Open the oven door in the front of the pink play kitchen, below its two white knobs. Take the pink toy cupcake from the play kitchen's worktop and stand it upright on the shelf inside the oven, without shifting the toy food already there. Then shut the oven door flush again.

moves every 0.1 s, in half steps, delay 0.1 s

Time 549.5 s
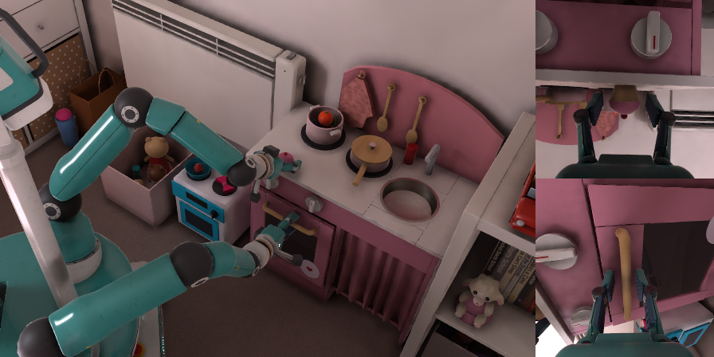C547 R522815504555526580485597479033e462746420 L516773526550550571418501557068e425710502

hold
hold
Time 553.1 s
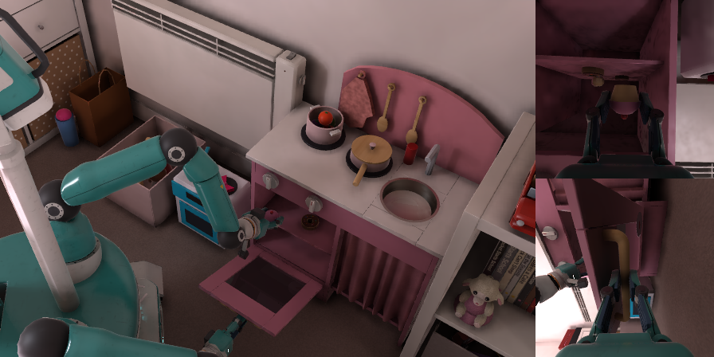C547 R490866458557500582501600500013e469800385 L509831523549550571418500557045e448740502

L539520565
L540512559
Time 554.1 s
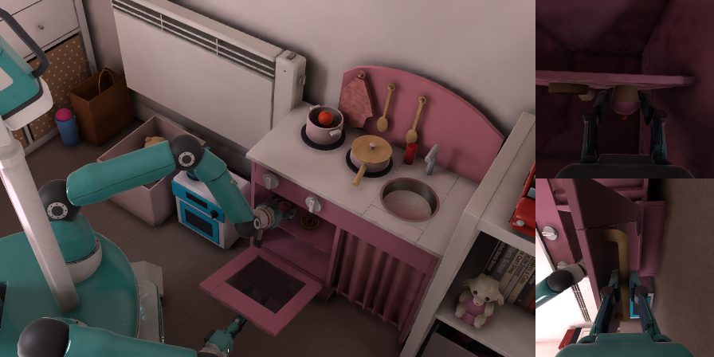C547 R490866458557500582501600500013e469799385 L519841540549550571418500557057e450753511

hold
L498496498
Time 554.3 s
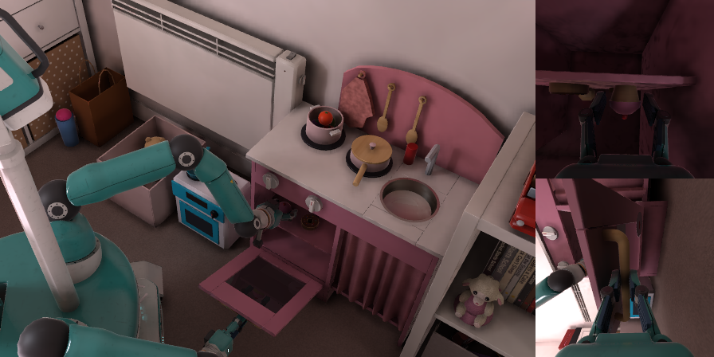C547 R490866458557500582501600500013e469799385 L519841540549550571418500557060e450753511

L489492483
L476486466
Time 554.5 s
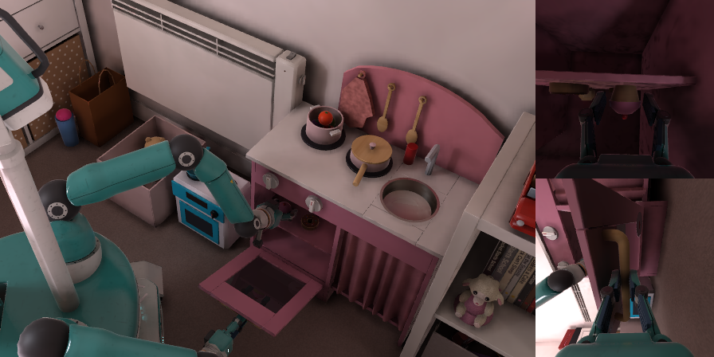C547 R490866458557500582501600500013e469799385 L519841540549550571418500557060e450753510

L466478451
L458470441
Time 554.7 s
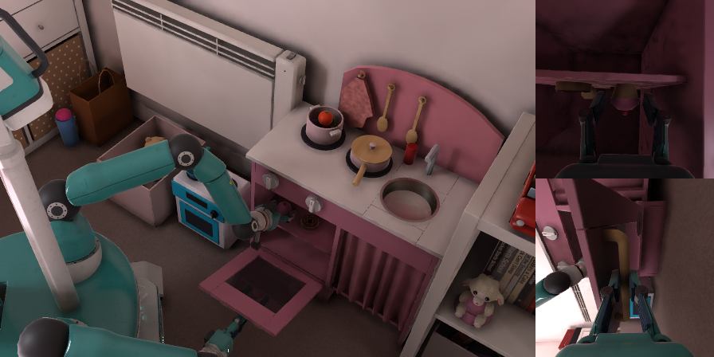C547 R490866458557500582501600500013e469799385 L517839536550550571418500557060e450751509

L457456439
L459444439
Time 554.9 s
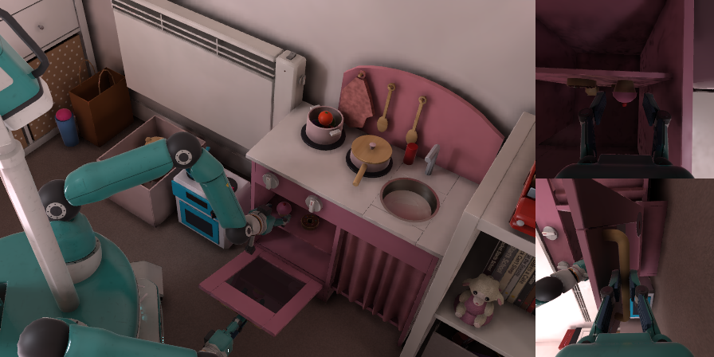C547 R490866458557500582501600500013e469800385 L512837530550550571418501557060e449746506

L458432441
L460428445
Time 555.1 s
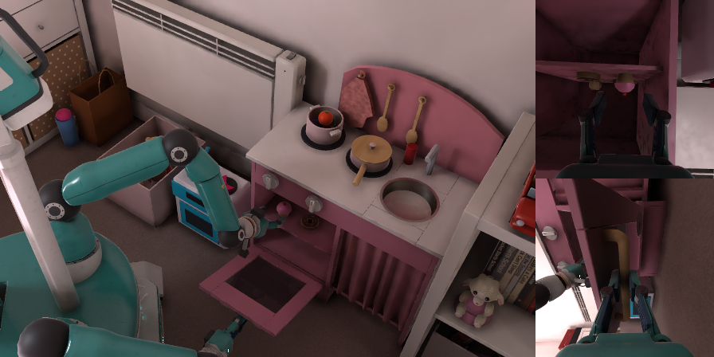C547 R490866458557500582501600500013e469800385 L508831523550550571418501557060e448740502

L467434453
L475448464
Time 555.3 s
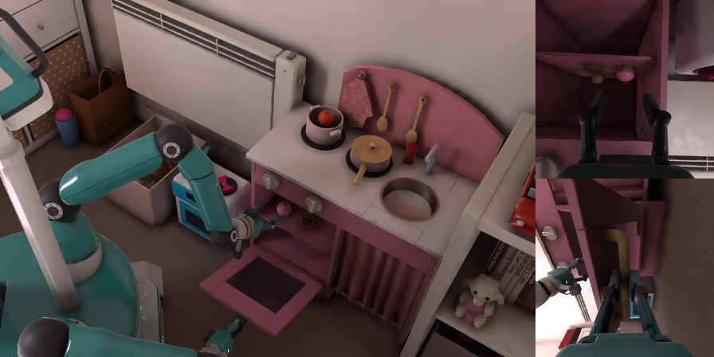C547 R490866458557500582501600500013e469800385 L503824517550550571418501557060e445732498

L486470479
hold
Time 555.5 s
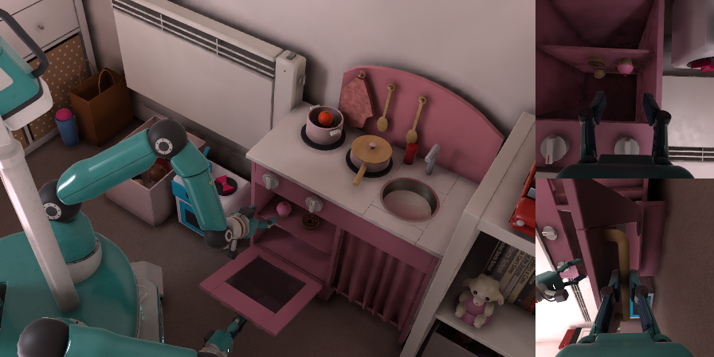C547 R490866458557500582501600500013e469800385 L500818513550550571418500557060e442727496

hold
hold
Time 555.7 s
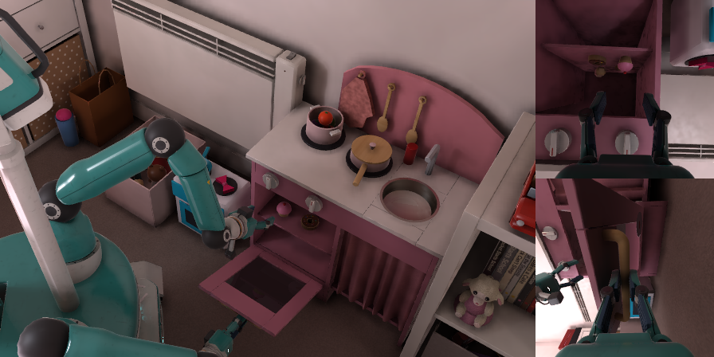C547 R490866458557500582501600500013e469799385 L500817512549550571418500557060e442726495

hold
R504482502 L496470502
R508462507 L492440501
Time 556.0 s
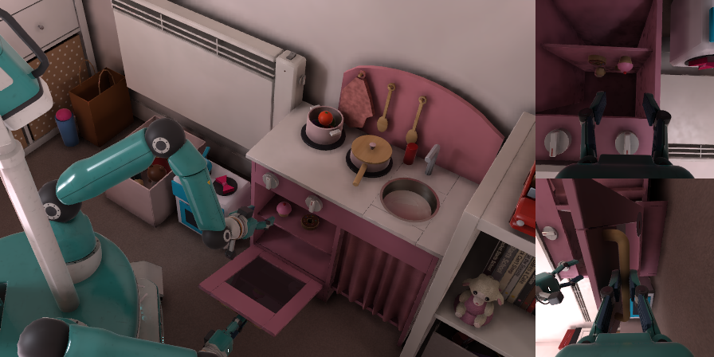C547 R490866458557500582501600500013e469799385 L500817512549550571418500557060e442726495

R513438515 L488412501
R518426523502500500500 L484400503500500500511
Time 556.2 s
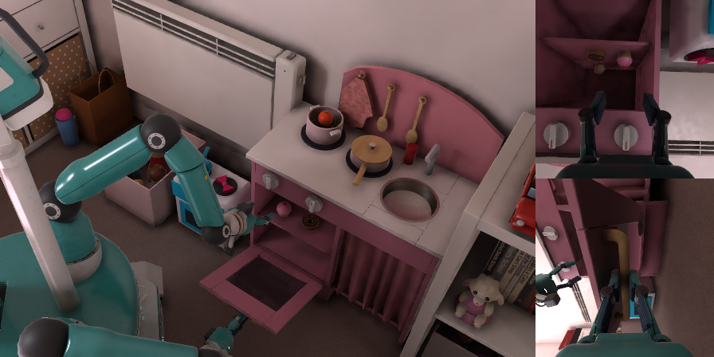C547 R490862459557501582500600499013e471795386 L499811512550550571418500557060e438722495

R524416532 L478392502
R527412536 L472394500502500500527
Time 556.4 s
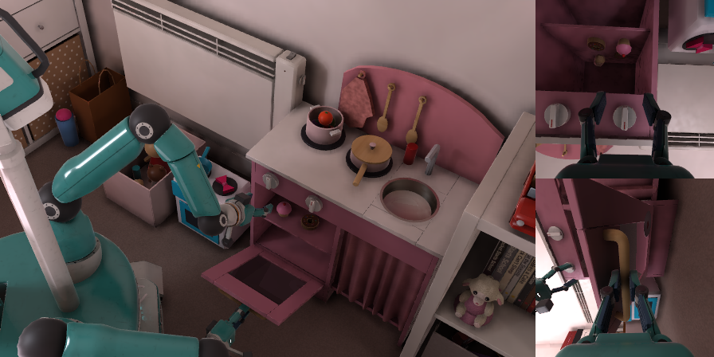C547 R492855461557501582500600499013e472788389 L497801513550550571418501557060e432714496

R533414543 L468396498
R536418549 L466398495500498500523
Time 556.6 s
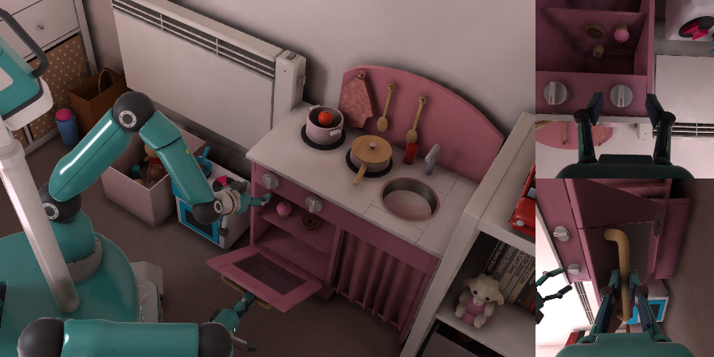C547 R495846465557501582500600499013e473778394 L494789513550550571418500557073e424707497

R538424553496500502500 L468414496
R542430557491500507500 L474434498
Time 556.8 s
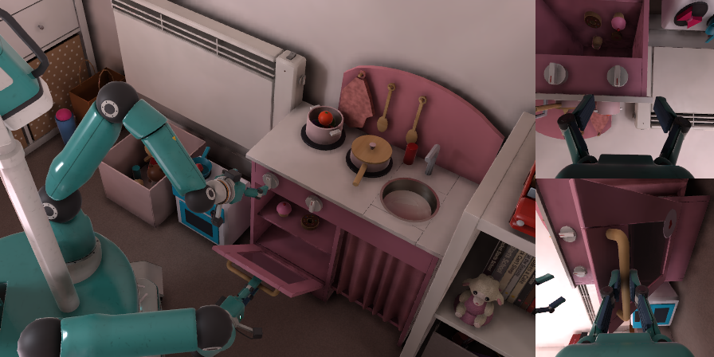C547 R498838470557501582500600499014e473769399 L491778512550550571418500557095e415702498

R543434561489500507500 L486462499
R545440564489500507500 L496486500
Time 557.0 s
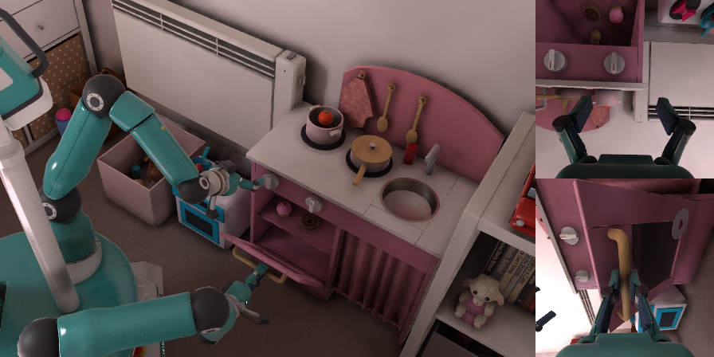C547 R503830476557506582497600495013e471759404 L488771512549550571418500557096e409698499

R549448568489500507500
R551454570489500507500
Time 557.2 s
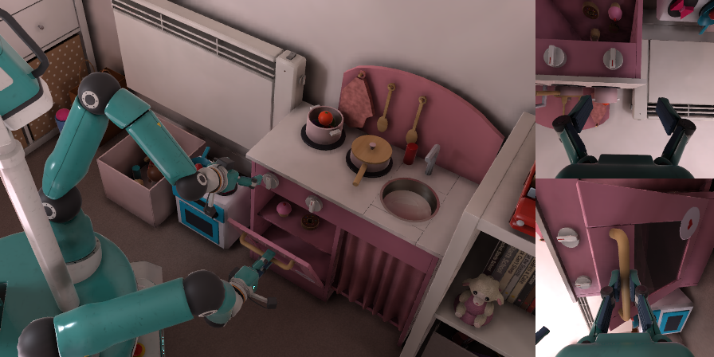C547 R507825483556511582494599491013e468751408 L487770512549550571418500557096e408698499

R545464564489500507500
R540472555492500505500
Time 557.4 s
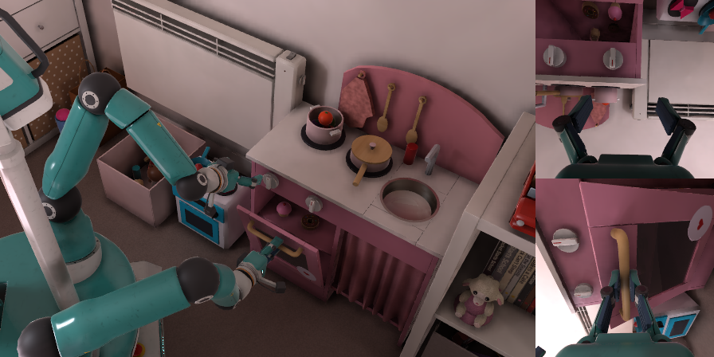C547 R513820491556517581490599486013e466747412 L487770512549550571418500557096e408698499

R533478547494502504500
R527482538496502504500
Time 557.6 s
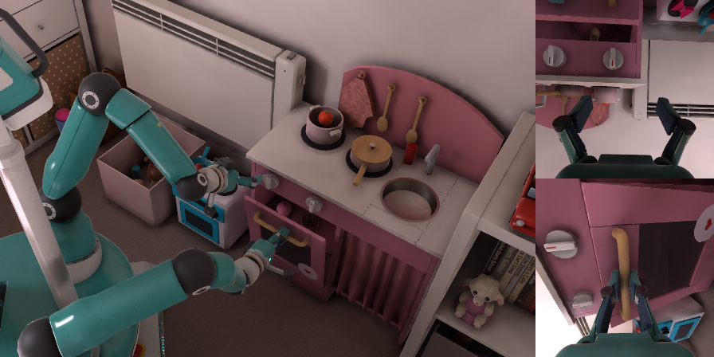C547 R517818497555522581488598482013e464745416 L487770512549550571418500557096e408698499

R522486530498500502500
R516488521500500500500
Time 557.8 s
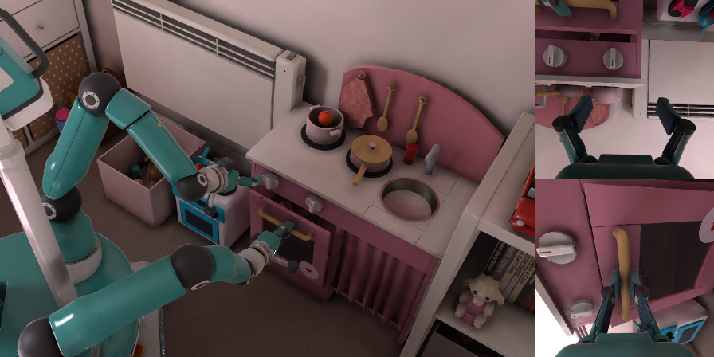C547 R520816501555525580486597479013e463745418 L487770512549550571418500557096e408698499

R511490517500500500500
R509492511500500500517
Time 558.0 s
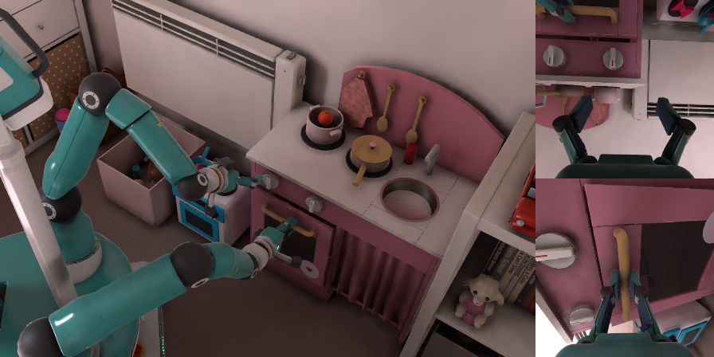C547 R522816504555526579485597478013e462746420 L488770512549550571418500557096e408698499

R506492506
hold
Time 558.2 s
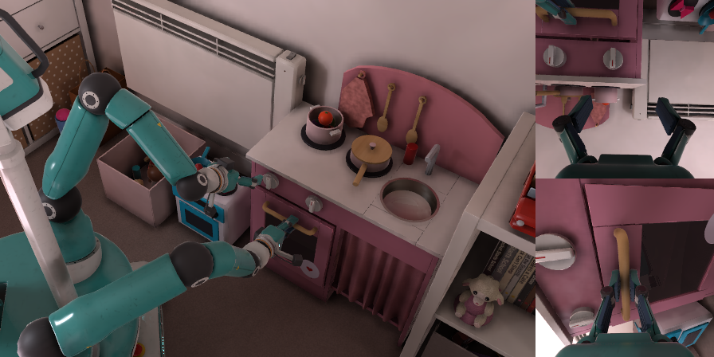C547 R522816504555527579485596478014e462746420 L487770512549550571418500557096e408698499

R500498504
R496498498500500500505
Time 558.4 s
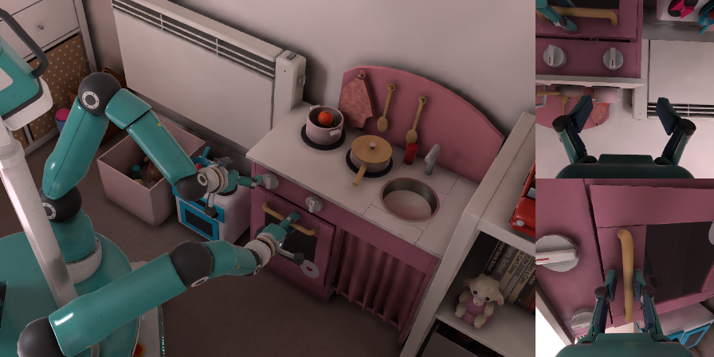C547 R523815505555526579485597478031e462746420 L487770512549550571418500557096e408698499

R485492481
R473486462500500500523
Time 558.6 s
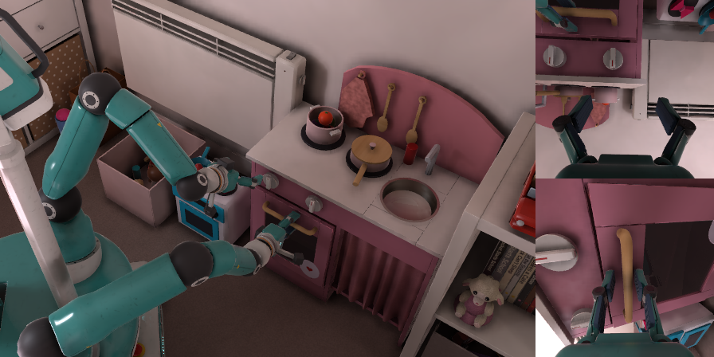C547 R523815505555526580485597478035e462746420 L487770512549550571418500557096e408698499

R464480447
R460478443500500500540
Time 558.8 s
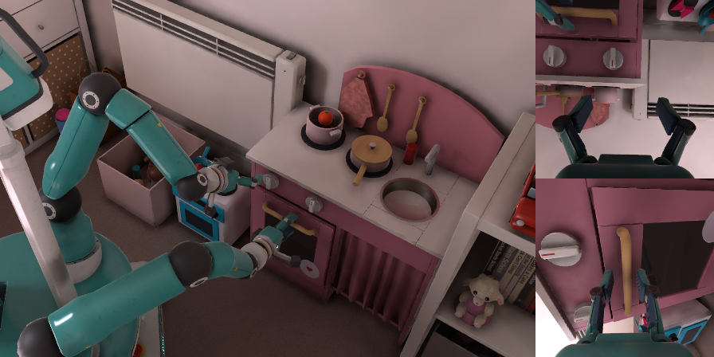C547 R520814501555526579485597479041e462742418 L487770512549550571418500557096e408698499

R460478441500500500530
R460480443500500500531
